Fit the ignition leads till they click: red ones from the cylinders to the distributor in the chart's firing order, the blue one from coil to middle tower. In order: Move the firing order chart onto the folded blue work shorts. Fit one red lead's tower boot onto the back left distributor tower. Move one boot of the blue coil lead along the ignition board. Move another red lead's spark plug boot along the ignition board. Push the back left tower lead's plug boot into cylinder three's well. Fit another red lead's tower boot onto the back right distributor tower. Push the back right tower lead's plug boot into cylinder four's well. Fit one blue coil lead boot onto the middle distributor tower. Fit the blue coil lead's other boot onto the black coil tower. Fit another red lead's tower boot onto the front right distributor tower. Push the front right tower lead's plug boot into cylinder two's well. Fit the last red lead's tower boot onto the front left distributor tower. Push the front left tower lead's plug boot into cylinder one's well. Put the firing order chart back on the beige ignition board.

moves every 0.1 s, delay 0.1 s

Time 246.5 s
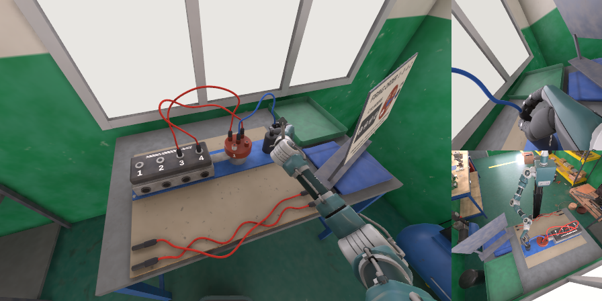C548 R553629399462542582591500542016t516532624i524562626m507563625r490543556l478542551e582617274

R503491489t500498499i500502499m500502499e511496494
R505486485t499493500i500508499m500507500r500499504l500498503e515494492
R506484483i499508499m499505501l500499503e516494491
R508480480t499495501i499505500r500498507l501498506e518493488
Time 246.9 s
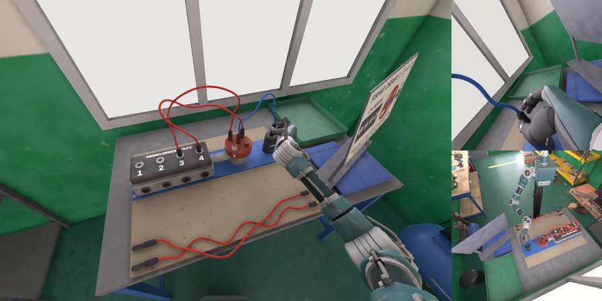C548 R554627395462542582591500542022t516529623i524566625m507567625r490543557l478542551e586616271

R510475476r500500504l501500503e522490485
R512473469r500501503l500500503e526488480
R513476462i500499500r500500502l500500502e529486474
R513481455e531484467
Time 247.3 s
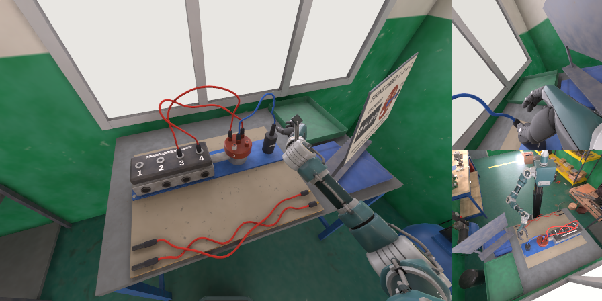C548 R559617386462542582591500542031t515524624i523571625m506570626r490542563l478540557e595612265

R513487451500499499500e532481462
R508496456499496496500r500499501l500500501e529478465
R503503466497493492500e526474473
R499508476495490489500r500499501e522473481
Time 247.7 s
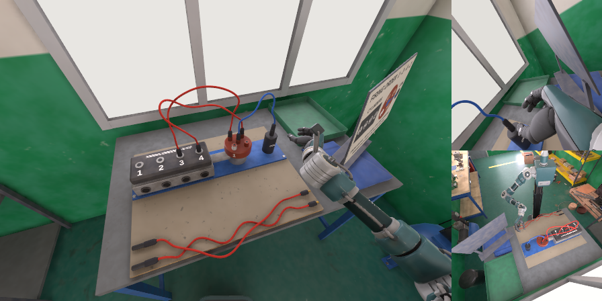C548 R564612367461543581590498544031t515524624i523570625m506570626r490541565l478540558e607604251

R498510481494488487500l501499501
R496512483494487486500
R495513484494487485500
R496514484494487485500
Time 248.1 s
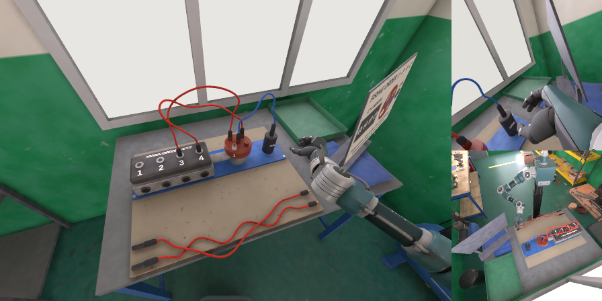C548 R563617358458557571580487558031t515524624i523570625m506570626r490540566l479539560e615594245

R497515485494487486500
R499515486494487486500
R501515487494487486500
R503514488494487486500
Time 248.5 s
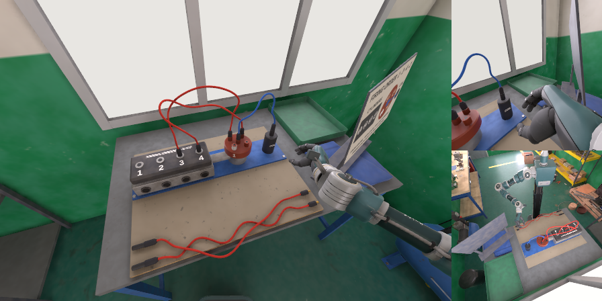C548 R563624352459571557564477574031t515524624i523570625m506570626r490540566l479539560e619586242

R505514489494487486500
R507514490494487486500
R509514491494487486500
R511514491495487486500
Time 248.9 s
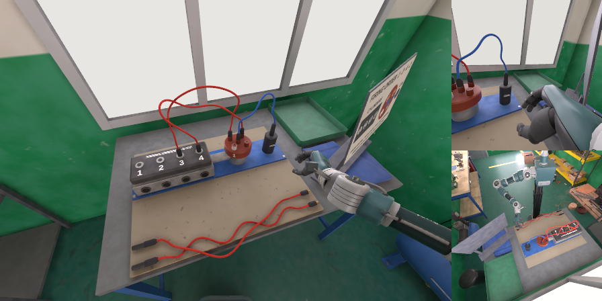C548 R565631347465583543543474586031t515524624i523570625m506570626r490540566l479539560e621578241

R513514491494487486500
R513514492494488486500
R512515493494488486500
R511516494494487485500
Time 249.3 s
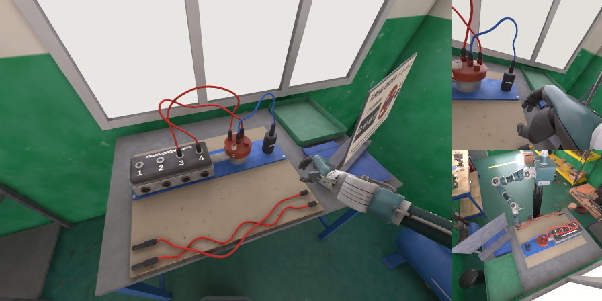C548 R571637343476592530521475594031t515524624i523570625m506570626r490540566l479539560e622572241

R510517495494487485500
R507518496495487486500
R505519496495487486500
R503520497494487486500
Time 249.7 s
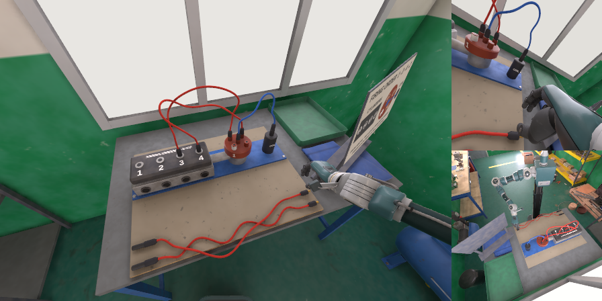C548 R576645341491598519498481598031t515524624i523570625m506570626r490540566l479539560e622572242

R502521498494488485500
R499520499495488486500
R498519499495489488500
R499514499496492491500
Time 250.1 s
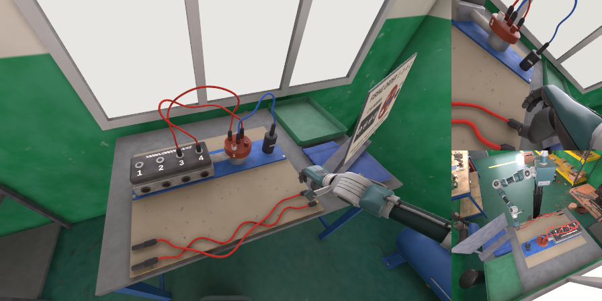C548 R578654340509599511477492597031t515524624i523570625m506570626r490540566l479539560e621577246

R498509499498495494500
R499504499
R499501499500499499500
hold
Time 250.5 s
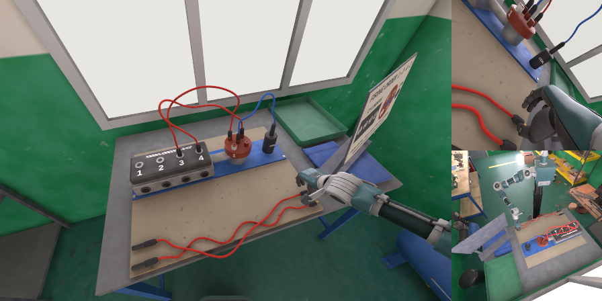C548 R578658340517598508469498595031t515524624i523570625m506570626r490540566l479539560e619580248

hold
R500504499501500497500
R502508499502500496500
R502512498501500497500
